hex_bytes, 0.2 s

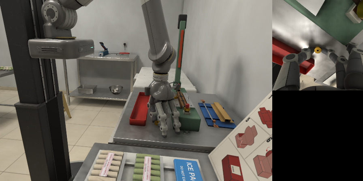R 101 342 638, 0 100 -2, 43 -2 -90, 21, tips 0 -23 175, 30 95 176, 0 22 178, -30 94 176. Base. Camera 366, 1 32 95, 100 -3 0

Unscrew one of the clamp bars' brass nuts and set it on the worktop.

800805800800800800D408007ED801800800800800819802800800800800800800
